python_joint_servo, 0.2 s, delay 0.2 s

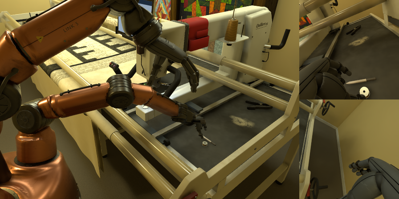R joints -45 38 -13 41 -28 81 29, 525 35 557, 0 0 -100, 100 0 0, 81, tips 13 -10 103, 18 89 104, 3 90 105, -11 90 102. L joints 2 67 -42 64 -24 8 91, 679 447 86, 42 -10 -90, -33 -94 -5, 31, tips 13 -9 105, 13 -69 105, 5 -36 63, -8 -34 56. Torso joints 136. Camera 539 -437 800, -12 84 -52, 99 13 -1
right.servo_j([-0.791, 0.656, -0.224, 0.723, -0.489, 1.408, 0.509])
right.gripper.move(0.081)
right.move_thumb(0.013, -0.010, 0.103)
right.move_index(0.018, 0.089, 0.104)
right.move_middle(0.003, 0.090, 0.105)
right.move_ring(-0.011, 0.090, 0.102)
left.servo_j([0.040, 1.171, -0.731, 1.109, -0.420, 0.133, 1.588])
left.gripper.move(0.031)
left.move_thumb(0.013, -0.009, 0.105)
left.move_index(0.013, -0.069, 0.105)
left.move_middle(0.005, -0.036, 0.063)
left.move_ring(-0.008, -0.034, 0.056)
torso.move(0.136)

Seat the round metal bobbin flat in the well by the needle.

left.servo_j([0.052, 1.213, -0.767, 1.103, -0.394, 0.085, 1.622])
left.move_ring(-0.009, -0.034, 0.055)
